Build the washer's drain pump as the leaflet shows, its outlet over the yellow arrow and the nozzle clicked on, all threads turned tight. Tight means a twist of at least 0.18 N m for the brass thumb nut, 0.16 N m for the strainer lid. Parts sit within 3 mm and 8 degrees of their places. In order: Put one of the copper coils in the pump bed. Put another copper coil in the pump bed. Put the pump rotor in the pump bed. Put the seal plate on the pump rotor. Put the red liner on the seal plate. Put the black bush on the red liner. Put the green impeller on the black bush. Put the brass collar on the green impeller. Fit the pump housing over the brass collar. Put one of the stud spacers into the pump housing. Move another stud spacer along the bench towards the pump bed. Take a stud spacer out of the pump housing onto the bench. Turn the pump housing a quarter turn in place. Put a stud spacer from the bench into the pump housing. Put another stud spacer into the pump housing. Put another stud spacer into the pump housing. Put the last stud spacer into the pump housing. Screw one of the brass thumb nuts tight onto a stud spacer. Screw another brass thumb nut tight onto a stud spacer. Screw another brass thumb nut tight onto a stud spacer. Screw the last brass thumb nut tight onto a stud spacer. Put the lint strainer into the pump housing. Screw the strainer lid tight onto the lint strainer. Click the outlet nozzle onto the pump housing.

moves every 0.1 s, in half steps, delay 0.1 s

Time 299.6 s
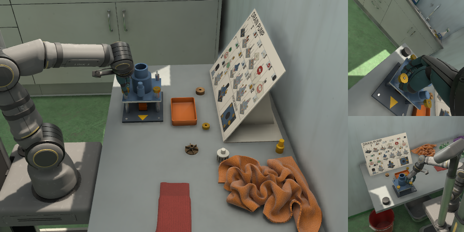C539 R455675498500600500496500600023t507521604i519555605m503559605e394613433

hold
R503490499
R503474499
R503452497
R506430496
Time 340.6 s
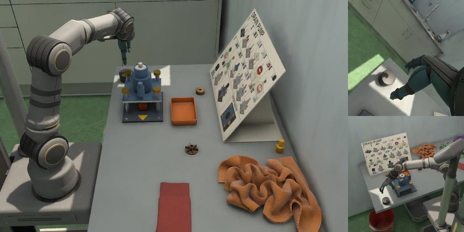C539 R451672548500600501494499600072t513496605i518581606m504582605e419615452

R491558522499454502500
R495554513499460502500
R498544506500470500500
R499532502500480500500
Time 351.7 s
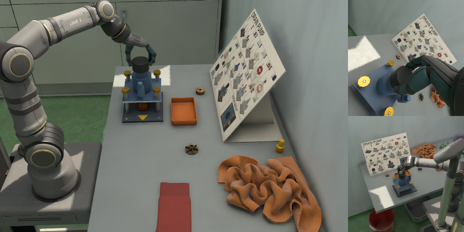C539 R468657512499600500599501515052t513508605i518572605m503573605e399612439

R500500494500450500500t500499500i500502500m500502500
R500500496500398500500t499499500i500502500m500503500
R500496496500372500500t499498500i500502500m500503500
R502496494503364499500t499495500i500503500m500504500
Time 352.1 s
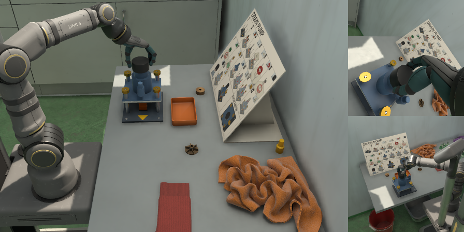C539 R468657512499600499591501542057t514507605i518576606m503576605e397612438

R504496495503364499500i499503500m500502500
R504498495503362499500m501500500
R505498498503362499500i500499500m500498500
R505498498503362499500i500498500
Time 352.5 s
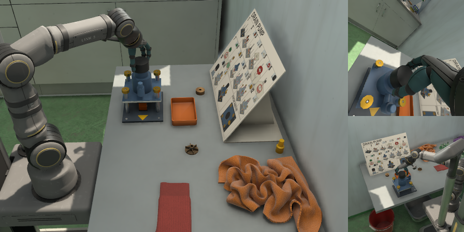C539 R468657511499600499534501594064t513502605i518579606m504578605e401612435

R505498498503362499500m500499500
R503500497502362501500
R503500497500362500500
R503500497500384500500t500504500i500496500m500495500
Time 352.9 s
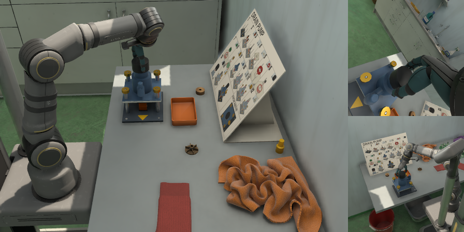C539 R468657511500600500456500590063t513502605i518577605m504577605e417613442

R503500497502424501500
R501500496502486501500t500504500i500496500m500495500
R500500496500552500500t500504500i500501500m500501500
R500500496500602500500t500501500i500499500m500499500
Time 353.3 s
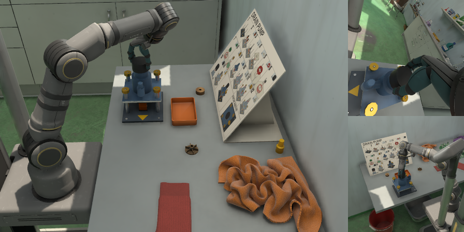C539 R469657511500600500426500567056t513506605i518574605m503574605e429618449

R499500497500630500500t500505500i500496500m500497500
R498498499500638500500t500511500i500491500m500494500
R500498500500638500500t501515499i499489500m500493500
R501498498500638500500m500494499
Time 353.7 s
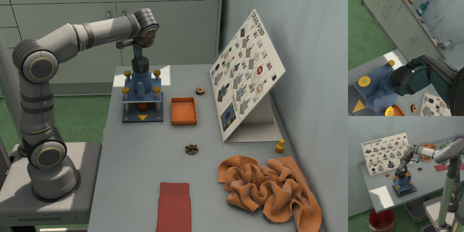C539 R468657511500600499488501599052t513509605i518573605m504574605e414612440

R501498498503638499500t501515498i499488499m500492499
R503498499501638498500
R502498501501636498500t500514498e446506511
R502500501501636498500m500491499
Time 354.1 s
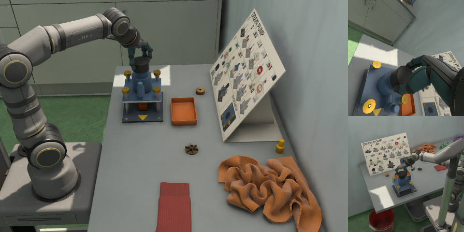C539 R468657512499600499563501577051t514510605i518573605m503574605e400612434

R503500499499638497500
R504498500501618498500t500507500i500494500m500496500
R505496498501578496500t501500500i500500501m500501500
R503496497501540496500t500499500i500501500
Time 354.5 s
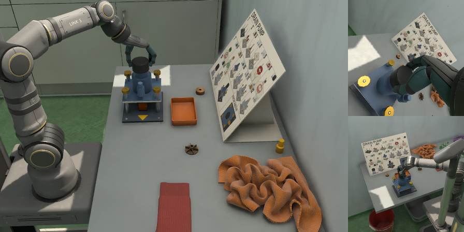C539 R468657512499600500599501515052t514509605i518573605m503574605e398612440

Ri500502500m500502500
Rt500499500i500503500m500503500
Rt500498500i500503500m500503500
Rt500497500i500503500m500503500
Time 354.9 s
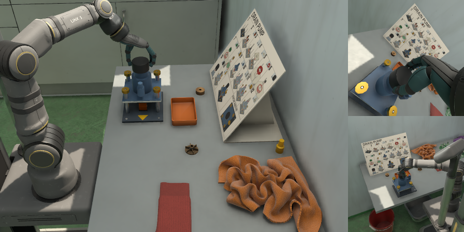C539 R468657512501600500600499504057t514506605i519576606m503576605e401612441

Ri500501500m500501500
R501500498499492502500t500496500
R501502498499456502500t499497500i499499500m500499500
R500502496499412502500
R500498494500380500500
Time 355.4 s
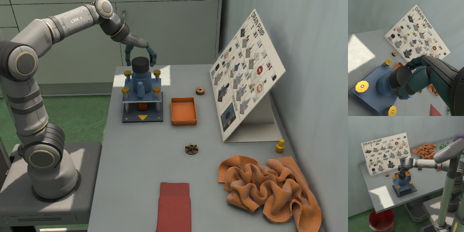C539 R468657512500600500599500510063t514502605i518578606m503578605e400612440

R502496494503368499500
R504496495503364499500
R504498495503362499500
R504498495503362499500
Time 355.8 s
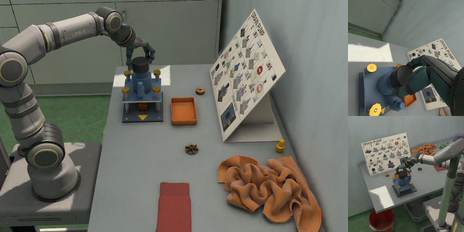C539 R468658511499600499568501573063t513502605i518577606m503577605e397612435

R503498497503362499500
R503498497502362501500
R503498497502362501500
R503500497502362501500
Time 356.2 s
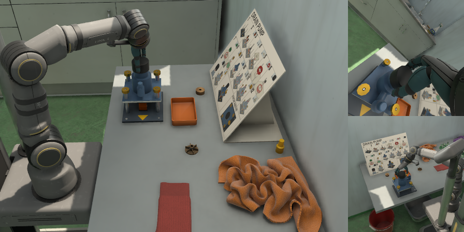C539 R468657511500600499495501600063t513502605i518577606m503577605e410612438

R505500498502368501500t500501500i500498500m500497500
R503500497502402501500t500503500i500496500m500495500
R503500497500450500500m500495500
R500500496500522500500t500503500i500501500m501500500
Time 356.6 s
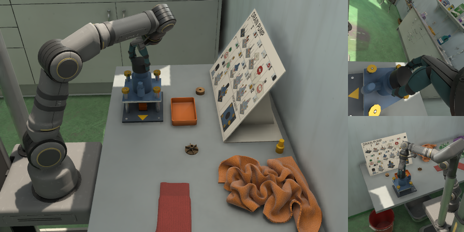C539 R469657511500600500428500569060t513503605i518576606m503575605e428617448

R499500497500580500500t500503500m500501500
R499500497500620500500t500503500
R499498497500634500500t499503500
R499498497500638500500t499500500i500499500m500499500
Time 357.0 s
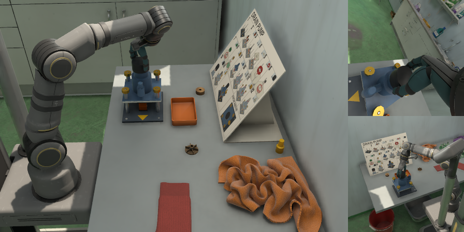C539 R468657511500600500451500587057t513506605i518576606m503575605e421614444

R498498499500636500500t500505500i500496500m500497500
R499500502501636498500t501512499i500491500m500494499
R502500501501636498500t501515498i500489500m500493499
R502498501501636498500
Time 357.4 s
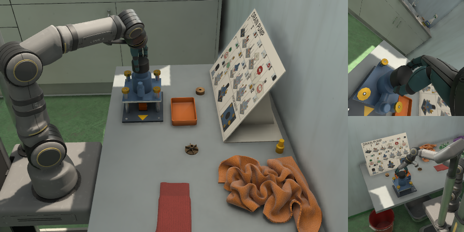C539 R468658511499600499528501596053t513509605i518575605m503575605e404612436

R502498501503636499500t501515498i499488499m500491499
R503498503503638499500
R504498501501632498500t500511499i499491500m500494500
R504498500501598498500t500504500i500497501m500498500
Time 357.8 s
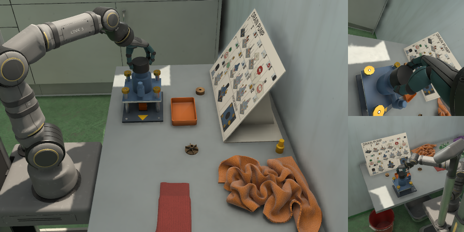C539 R468658512499600499588501548051t513510605i518574605m503574605e397612437

R505498498501552496500t501500500i500501500m500501500
R503498497503480499500t500499500i500502500m500502500
R501500496502422501500i500503500m500503500
R500498496502382501500t500499500i500503500m500504500
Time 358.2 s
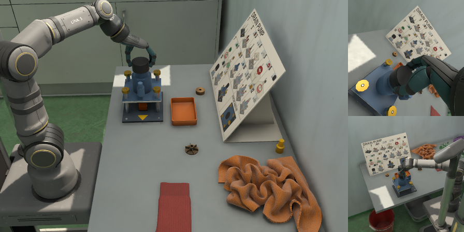C539 R468658512500600500599500511055t513507605i518575605m503575605e401612440

R502496494503368499500t500497500i500504500m500504500
R504494495503364499500t500495500i500502500m500501500
R504498495501364498500i500499500m500499500
R504498495501362498500
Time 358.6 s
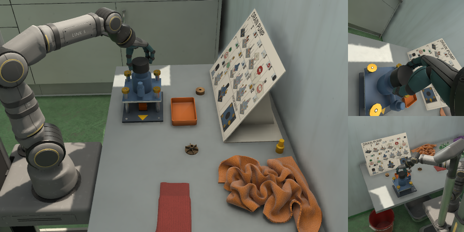C539 R468658511499600500568501573062t513505605i518579606m503579605e398612434

R503498497503362499500t500498500
R503498497502360501500
R503500497502362501500
R505500498502362501500
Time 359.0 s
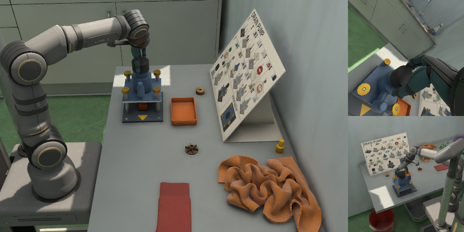C539 R468657511500600499495501600063t513502605i518577606m503577605e410612438

R505500498502370501500t500502500i500498500m500497500
R503500497502402501500t500505500i500496500m500495500
R501500496500450500500i500496500m500495500
R500500496500520500500t499504500i500496500m501500500
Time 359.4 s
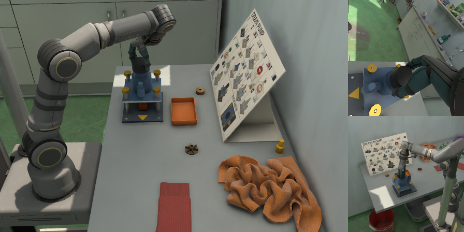C539 R469658511500600500428500569059t513503605i518575605m503575605e427617448

R499500497500580500500t499500500i500499500m501500500
R499500497500620500500t500504500i499497500m500498500
R499498497500634500500t501510500i499493500m500495500
R500498500500638500500t501516499i499489500m500493499
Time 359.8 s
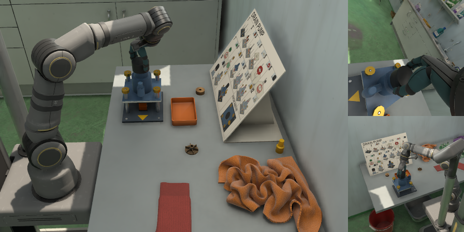C539 R468658511500600500450500587056t513507605i518574605m504575605e421614444

R501498498500638500500
R501500498503638499500t500515498i499488499m500491499
R503500499503638499500
R503498499501638498500
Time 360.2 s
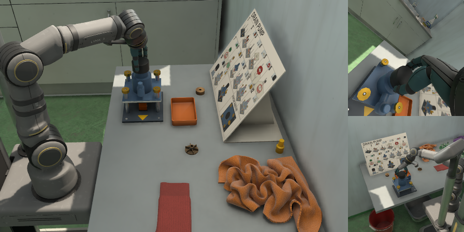C539 R468658511499600499528501596051t513510605i518573605m503574605e404612435

R502498501501638498500
R504500500501638498500
R504500500501632498500t499511499i499491500m500494500
R505498498501598496500t500504500i500497500m500498500
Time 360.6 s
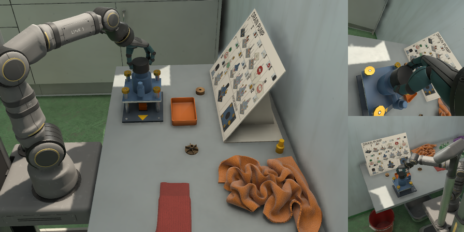C539 R468658512498600499588502548051t514510605i518573605m503574605e397612436

R503498497501560496500t500499500i500501500m500501500
Ri500502500m500502500
R503498497t500499500i500502500m500502500
Rt500499500i500503500m500503500
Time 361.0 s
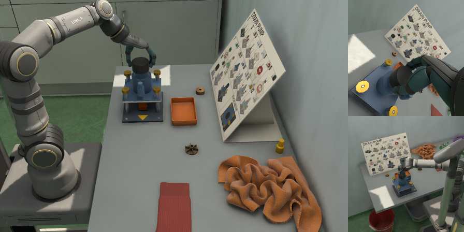C539 R468658512500600501600500505055t514507605i518575605m503575605e402612440

Rt500497500i500504500m500504500
Rt500497500i500502500m500502500
Rm500499500
R499500497499476502500t500497500
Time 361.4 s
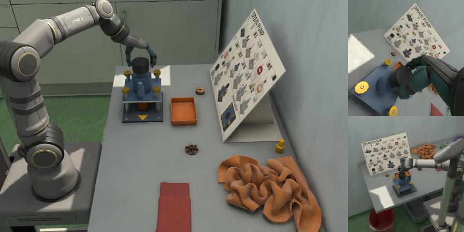C539 R468658512500600500600500504061t514505605i518578605m503579605e402612440

R499500497499434502500t499497500i499499500m500499500
R500498496500394500500t499498500
R502496494501372498500
R505496493503366499500
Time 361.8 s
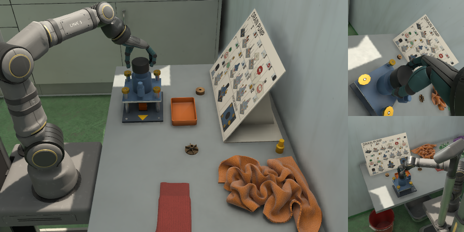C539 R468658512499600499594502533063t513502605i518578605m503577605e398612438

R505496493501364498500
R504498495503362499500
R503498497503362499500
R505498498503360499500
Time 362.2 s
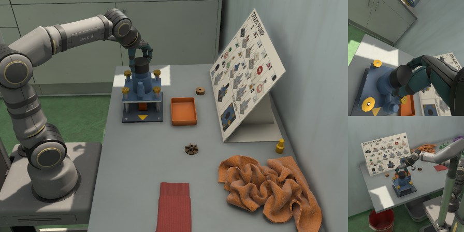C539 R468658511499600499543501590063t513502605i517577605m503577605e402612434

R505498498503360499500
R504498500502360501500
R503500497502362501500
R503500497502384501500t500504500i500494500m500495500
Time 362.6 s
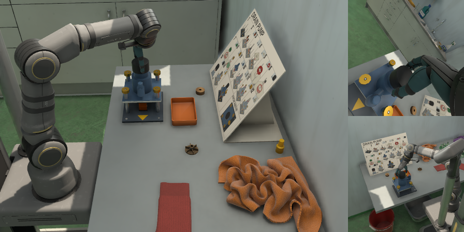C539 R469658511500600500464501593063t513502605i517577605m503577605e417613442

R503500497500424500500
R501500496500486500500i500499500m500495500
R500498496500554500500t500503500i500501500m500501500
R498498495500604500500t500504500
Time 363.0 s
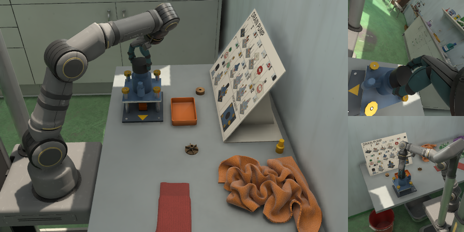C539 R469658511500600500423500564057t513505605i517575605m503574605e429618450

R499498497500630500500t500501500i500499500m500500499
R498500499500638500500t500502500i500495501m500497500
R500500500500638500500t500508500i500491501m500495500
R500500500500638500500t500514499i500488500m500493500
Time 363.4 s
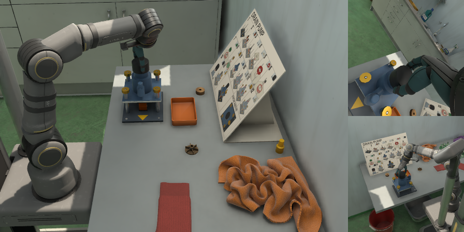C539 R469658511500600499479501598055t513507605i518575605m503575605e414613441

R501500498503636499500t500514498
R500500500501636498500t501515498i499488499m500493499
R502498501501636498500
R504500501501638498500
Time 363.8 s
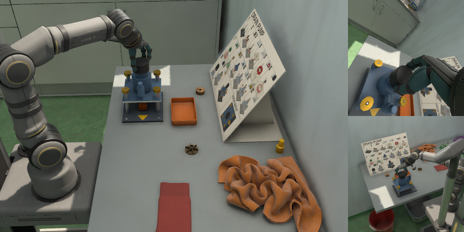C539 R468658511499600499555501583051t513510605i518574606m503574605e400612434

R504500501501638498500
R504498500501616498500
R504498500501578498500
R505498498501540498500
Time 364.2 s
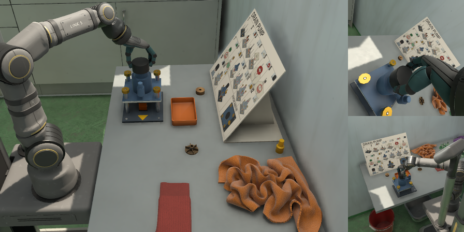C539 R468658512499600500598501521051t513509605i518573605m503573605e400612438

R503498497
hold
hold
hold
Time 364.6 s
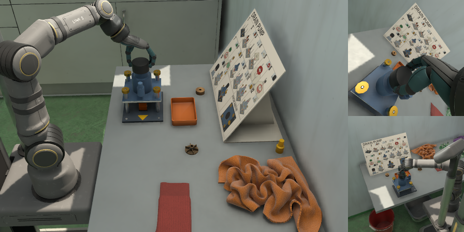C539 R468658512500600500600500504051t513508605i518572605m503572605e403612440

R503498497500534500500
R503498499500562500500
R503498499500560500500
hold
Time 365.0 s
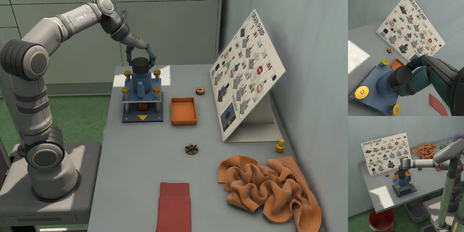C539 R468658512500600500599500483051t513508605i518572605m503572605e407612442

R501498496501512498500
hold
hold
hold
R501498498500532500500
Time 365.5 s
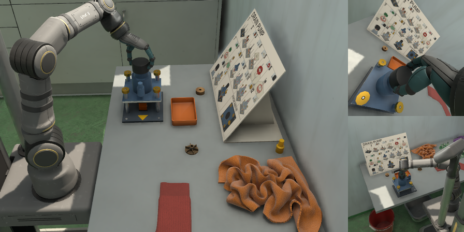C539 R468658512500600500597500474051t513508605i518572605m503572605e412613443

R503496499500560500500
R503498499500558500500
R501498496500536500500
hold
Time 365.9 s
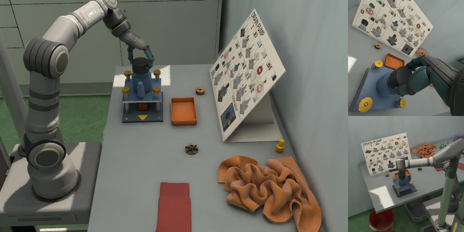C539 R469658512500600500588500452051t512508604i518572605m503572605e419615448

hold
hold
R501498496500532500500
R501498496500560500500
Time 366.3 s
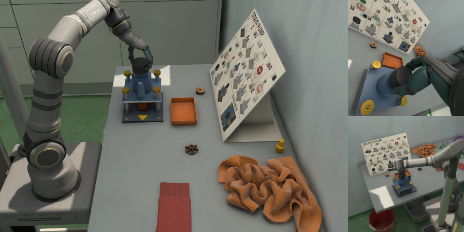C539 R469658512500600500585500447051t511508604i519572605m503572605e421615449

R501498496500560500500
R501498496498536499500t505517498
hold
hold
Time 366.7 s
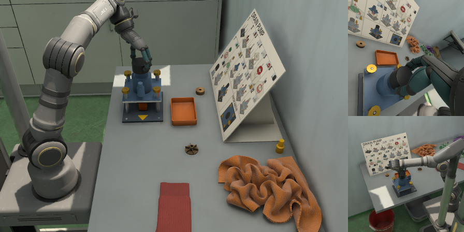C539 R469658512500600500567500426051t510508604i519572605m503572605e427618455

Rt508517498
hold
hold
R500498496502456501500t503509500i498495500m500498500
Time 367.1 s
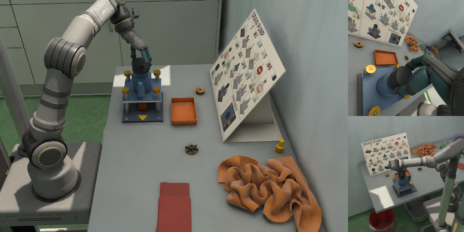C539 R469658512501600500566499425051t511508604i519572605m503572605e427619455

R499498497502410501500t499500500i500499500m500501500
R497496497500374500500t499499500i501501500
R496498499498364499500t496499500i501502500m500502500
R496500499498360499500t498499500i501502500m500503500
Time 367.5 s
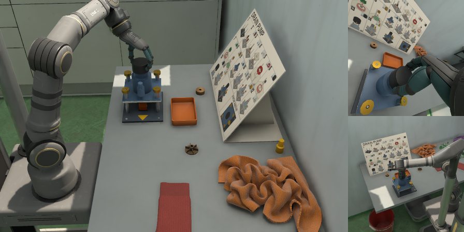C539 R469658512500600501590501456054t513506605i519573605m503573605e418614447

R499500497500360500500t499498500i500502500m500503500
R500496496503360499500t500496500i499503500m500504500
R502494494503360499500t501496500
R504494495503360497500i498502500
